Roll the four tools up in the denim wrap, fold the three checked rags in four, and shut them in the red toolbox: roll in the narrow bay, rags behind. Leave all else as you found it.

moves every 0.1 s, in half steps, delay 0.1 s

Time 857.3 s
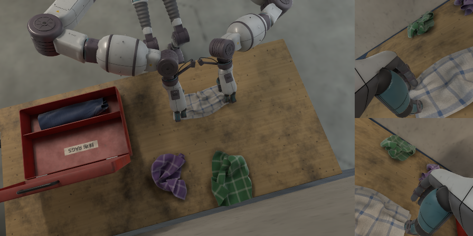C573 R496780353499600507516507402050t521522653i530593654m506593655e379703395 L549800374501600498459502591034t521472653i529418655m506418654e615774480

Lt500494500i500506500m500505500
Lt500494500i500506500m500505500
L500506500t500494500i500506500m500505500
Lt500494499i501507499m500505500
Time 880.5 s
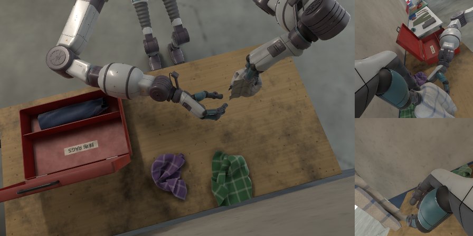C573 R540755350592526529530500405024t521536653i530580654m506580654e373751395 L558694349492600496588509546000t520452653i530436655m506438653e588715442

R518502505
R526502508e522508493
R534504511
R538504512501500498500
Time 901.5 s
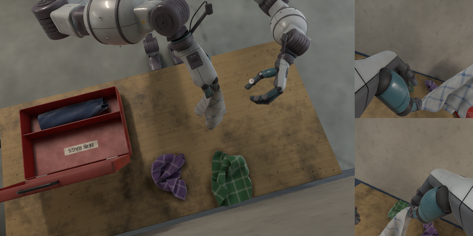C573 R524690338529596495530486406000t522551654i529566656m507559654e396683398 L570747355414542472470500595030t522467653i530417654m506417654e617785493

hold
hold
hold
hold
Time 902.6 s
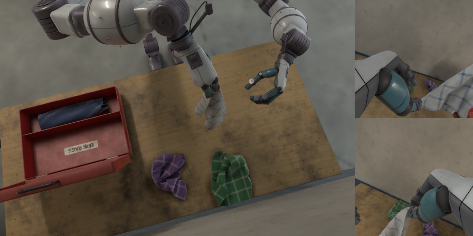C573 R524690338529596495530486406000t522551654i529566656m507559654e396683398 L570747355414542472470500595030t522467653i530417654m506417654e617785493

hold
hold
hold
R501500498500502500500 L497500501500498500500
R501500498500504500500 L495500504501494498500e508492510
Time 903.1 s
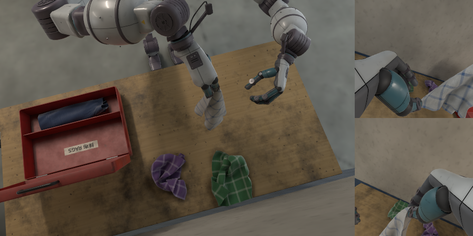C573 R524690338529596495530486405000t522551654i529566656m507559654e396683398 L570747355414542472470500595030t522467653i530417654m506417654e617785493

R501500496500508500500 L490498508502488497500e513488516
R501498496500512500500e512502496 L486494510503484495500e515486520
R502498494499516502500 L481494514503478495500
R504500491499518502500e523504494 L478492514503476495500
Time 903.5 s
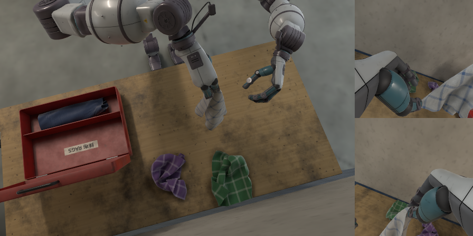C573 R524690337529596493523486404000t522551654i529566656m507559654e397682398 L568747356418545465461500592030t522467653i530417654m506417654e619783496

R506500492500518500500 L475496515505474493500
R506502492500520500500 L476494513505474493500
R501500491500520500500 L476492513503474492500
R503500492500520500500 L475492515505474493500
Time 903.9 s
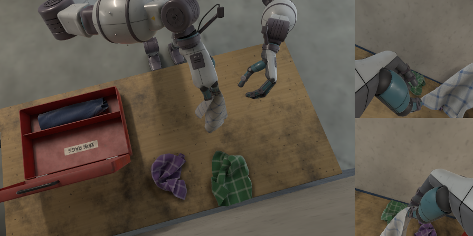C573 R525690335527596489510486401000t523551654i529566656m507558654e401682398 L564746358427549452445499583030t522467653i530417654m506417654e621781499

R504498491499520502500 L474492513505474493500
R506500492499520502500 L472492512505474493500
R504500491500522500500e528498498 L469492510507474493500
R504502491500522500500e535508492 L466492511507476493500
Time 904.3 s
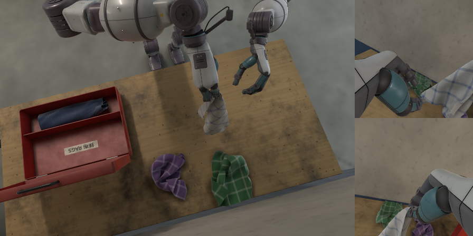C573 R526690333525596485496486401000t523551654i529566656m507558653e406680398 L559744360440554441430500571030t522467653i530417654m506417654e620781495

R504502491500522500500e536506493 L463490508507476493500
R504502491499522502500 L465492508509474494500
R506498492499522502500 L463488508509474494500
R504498491500522500500 L464490509509476494500
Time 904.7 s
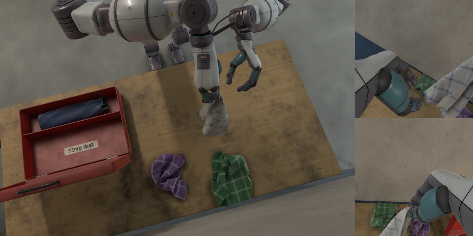C573 R526690331523596482481486403000t523551654i529566656m507558653e412681397 L553743362454559434418499557030t522467653i530417654m506417654e616780486

R505500493500520500500 L465490508506478495500e474482443
R503500492499518502500 L472494505506480495500e476482450
R503500495499514502500 L478496504505486496500e481484460
R502500497 L486498503504492498500
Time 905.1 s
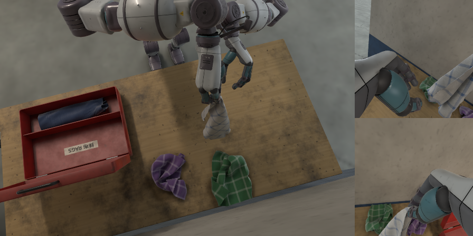C573 R527690329520596479468486406000t523551654i529566656m507558653e419679398 L547741363466563430410500544030t522467653i530417654m506417654e611777474

R501500498500504500500 L494498501503496499500
hold
hold
hold
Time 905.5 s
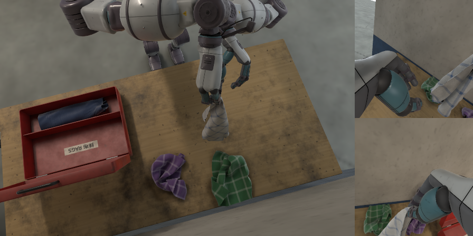C573 R527690329519596478465486407000t523551654i529566656m507558653e421679398 L546741364468564430409500541030t522467653i530417654m506417654e609775471

hold
hold
hold
hold
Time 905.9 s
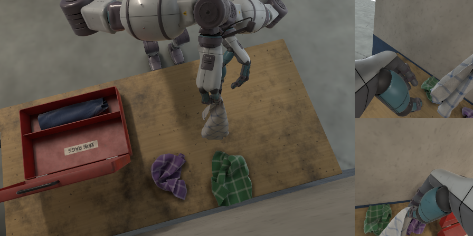C573 R527690329519596478465486407000t523551654i529566656m507558653e421679398 L546741364468565431409500542030t522467653i530417654m506417654e609775471

hold
hold
hold
hold
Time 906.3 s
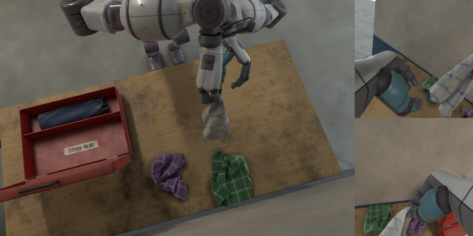C573 R527690329519596478466486407000t523551654i529566656m507558653e421679398 L546741364468565431409500542030t522467653i530417654m506417654e609775471

hold
hold
hold
hold
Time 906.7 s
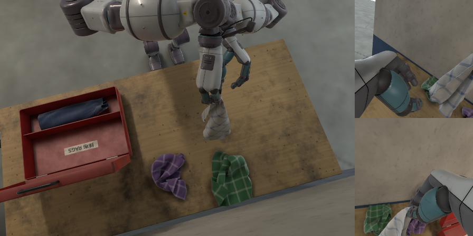C573 R527690329519596478466486407000t523551654i529566656m507558653e421679398 L546741364468565431409500542030t522467653i530417654m506417654e609775471

hold
hold
hold
hold
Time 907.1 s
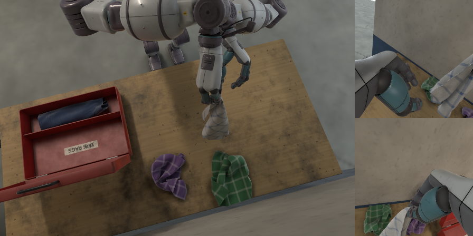C573 R527690329519596478466486407000t523551654i529566656m507558653e421679398 L546741364468565431409500542030t522467653i530417654m506417654e609775471

hold
hold
hold
hold
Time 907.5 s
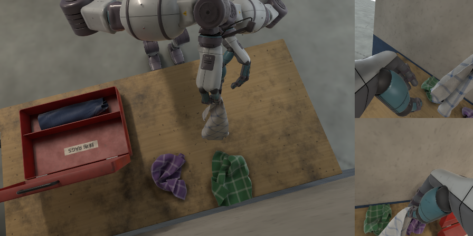C573 R527690329519596478466486407000t523551654i529566656m507558653e421679398 L546741364468565431409500542030t522467653i530417654m506417654e609775471

hold
hold
hold
hold
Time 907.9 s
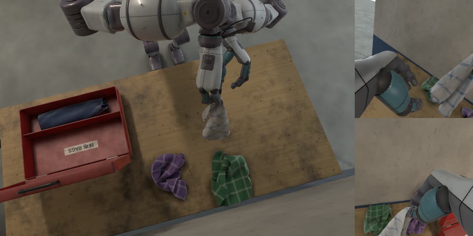C573 R527690329519596478466486407000t523551654i529566656m507558653e421679398 L546741364468565431409500542030t522467653i530417654m506417654e609775471

hold
hold
hold
hold
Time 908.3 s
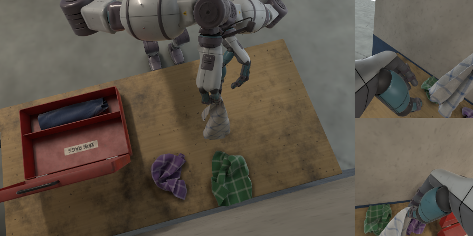C573 R527690329519596478466486407000t523551654i529566656m507558653e421679398 L546741364468565431409500542030t522467653i530417654m506417654e609775471

hold
hold
hold
hold
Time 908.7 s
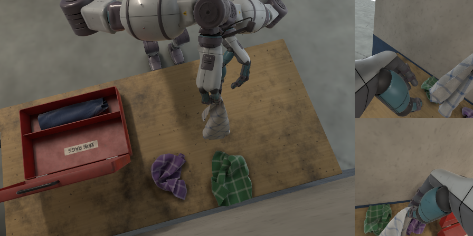C573 R527690329519596478466486407000t523551654i529566656m507558653e421679398 L546741364468565431409500542030t522467653i530417654m506417654e609775471

hold
hold
hold
hold
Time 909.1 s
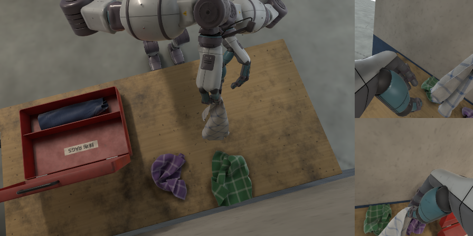C573 R527690329519596478466486407000t523551654i529566656m507558653e421679398 L546741364468565431409500542030t522467653i530417654m506417654e609775471

hold
hold
hold
hold
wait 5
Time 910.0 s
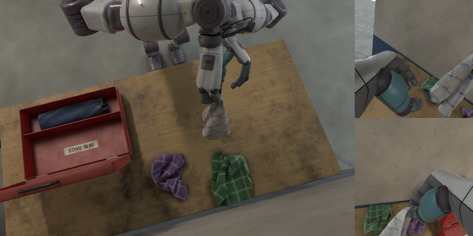C573 R527690329519596478466486407000t523551654i529566656m507558653e421679398 L546741364468565431409500542030t522467653i530417654m506417654e609775471

hold
hold
hold
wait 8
L498500496500502500500
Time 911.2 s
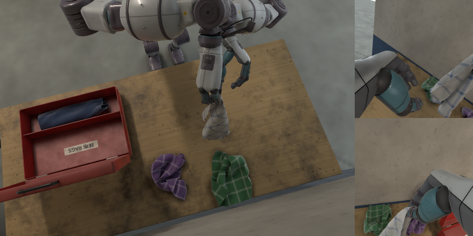C573 R527690329519596478466486407000t523551654i529566656m507558653e421679398 L546741364468565431409500542030t522467653i530417654m506417654e609775471

L500502490500504500500
L499504480497510501500
L499506473497514501500
L499506466497518501500
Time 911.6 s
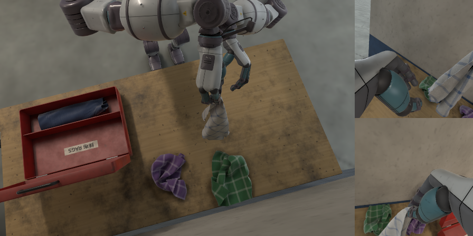C573 R527690329519596478465486407000t523551654i529566656m507558653e421679398 L545741361465564432411500546030t522467653i530417654m506417654e609776471

L497506462496520502500
L499506463496520502500
L498506467496516502500e503502507
L499504477497512501500
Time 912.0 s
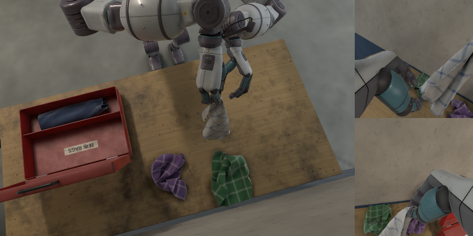C573 R527690329519596478465486407000t523551654i529566656m507558653e421679398 L545743354455563436418500557030t522467653i530417654m506417654e609778472

L499502487499508502500
L499500494
hold
hold
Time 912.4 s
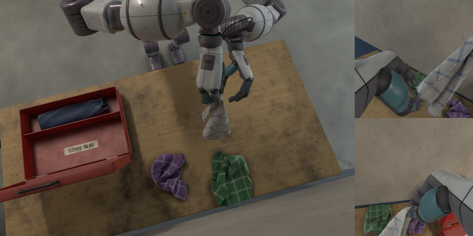C573 R527690329519596478466486407000t523551654i529566656m507558653e420679398 L544743351452562438421500561030t522467653i530417654m506417654e609777473

hold
L497502498497500501500
L495504494495500504500
L489508488490500508500
L486510481486500510500
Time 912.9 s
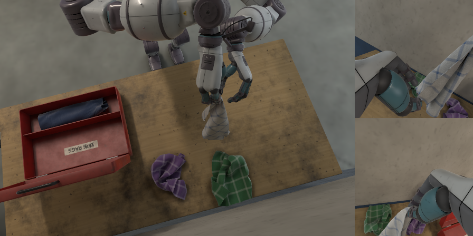C573 R527690329519596478466486407000t523551654i529566656m507558653e420679398 L544743350451560437421500561030t522467653i530417654m506417654e609779473

L480514476483500515500
L477514474480500515500
L477514474480500515500
L482510478484498513500
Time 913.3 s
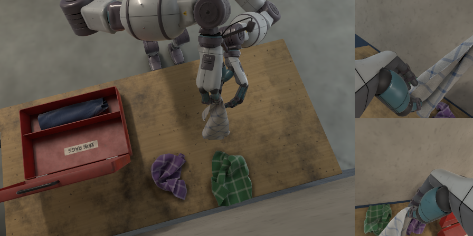C573 R527690329519596478466486407000t523551654i529566656m507558653e420679398 L539745345446547430421500561030t522467653i530417654m506417654e605787474

L487508484488498511500e483526503
L491506492491500506500e491516503
L495502497e496508502
Le497504501
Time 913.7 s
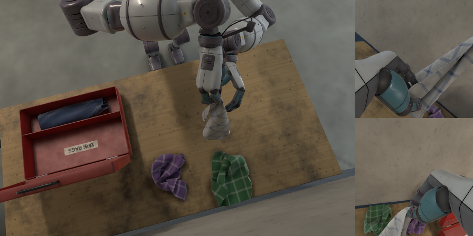C573 R527690329519596478466486407000t523551654i529566656m507558653e420678398 L537747342444538427421500561030t522467653i530417654m506417654e601793474

L500500500
hold
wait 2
Lt500498500i500503500m500503500
Lt500496500i500505500m500505500
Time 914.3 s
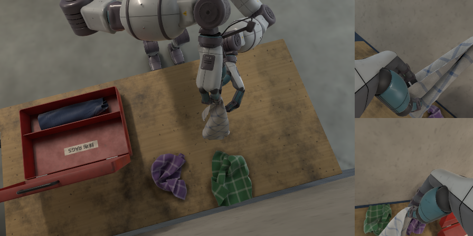C573 R527690329519596478466486407000t523551654i529566656m507558653e420678398 L537747342444538427421501561030t522467653i530417654m506417654e601793475

hold
Lt499497500i500505500m500505500
Lt499497500i500505500m500505500
Lt500497500i500505500m500505500
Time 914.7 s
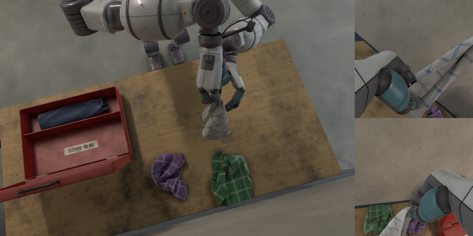C573 R527690329519596478466486407000t523551654i529566656m507558653e420678398 L537747342444538427421501561020t521463653i530423655m506423654e601793475

Lt500497500i500505500m500505500
Lt500497500i500505500m500505500
Lt500497500i500505500m500505500
Lt500496500i500505500m500505500
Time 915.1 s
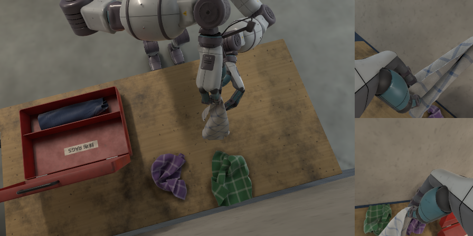C573 R527690329519596478466486407000t523551654i529566656m507558653e420678398 L537747342444538427421501561010t521460653i530429655m506429654e601793475

Lt500496500i500505500m500505500
Lt500496500i500506500m500505500
Lt500496501i500506500m500505500
Lt500496500i500505499m500505500
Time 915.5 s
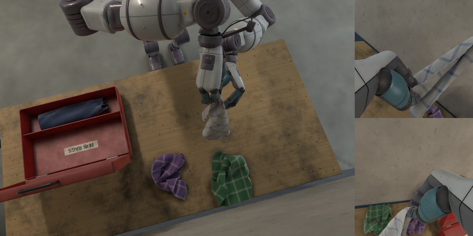C573 R527690329519596478466486407000t523551654i529566656m507558653e420678398 L537747342444538427421501561000t522455653i530435655m506436655e601793475

Lt500495500i500504499
Lt500496499i500504499m500501499
Lt501484495i499510496m500504497
Lt503473490i498518493m501508496
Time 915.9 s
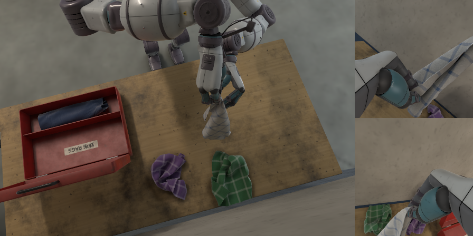C573 R527690329519596478466486407000t523551654i529566656m507558653e420678398 L537747342444538427421501561000t522455654i530437655m506439654e601793475

Lt504466485i498524489m501510495
hold
Lt505467486
hold
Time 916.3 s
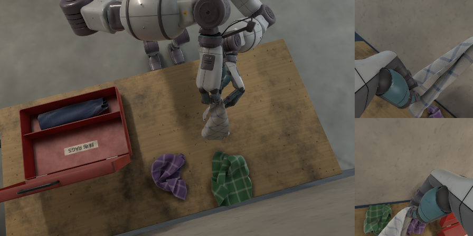C573 R527690329519596478466486407000t523551654i529566656m507558653e420678398 L537747342444538427421501561000t521453653i530437655m505441653e601793475

hold
hold
hold
hold
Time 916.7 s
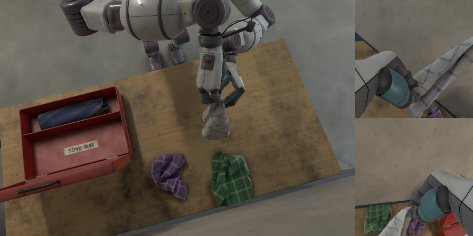C573 R527690329519596478466486407000t523551654i529566656m507558653e420678398 L537747342444538427421501561000t522453653i530437655m505442653e601793475

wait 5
R498502499 L506496499501502498500
R498504499500498500500 L513494499505504496500
R496508495502494501500 L527488497511508491500
R496512492502490501500 L538484497515512486500
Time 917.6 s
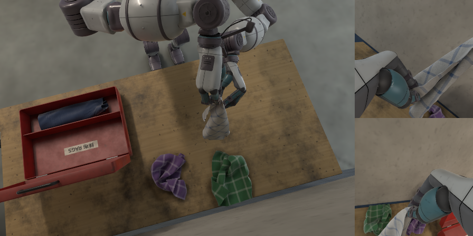C573 R527691329519596478467486407000t523551654i529566656m507558653e420679398 L538746342443540429422500563000t522453653i530437655m505442653e602792475

R495516489503488499500 L549478495517516483500
R494518491503486499500 L554476496521518480500
R494518488503486499500 L557470495522518479500e538418497
R494520488502486501500 L557468495520518478500
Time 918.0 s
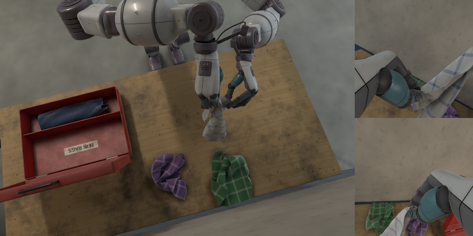C573 R526694327521596482475487404000t523551654i529566656m507558653e417681397 L548742341442556441430501571000t522453653i530437655m505442653e609780475

R494520488502484501500 L552464495519518476500
R494522491502484501500 L547460491518516474500
R495524489502486501500 L543454491515514471500
R494524488502486501500 L538452490513514470500
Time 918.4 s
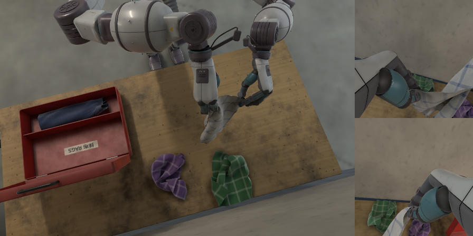C573 R525698325521597485486488402000t523551654i529566656m507558653e413685395 L559736341446572457439502579000t522453653i530437655m505442653e614764472

R495522487502484504500e482512497 L538452490514512469500
R495522489502484504500 L538448490514512469500
R497522491502484504500 L537448489512512469500
R495524489502486501500 L537448489512512469500
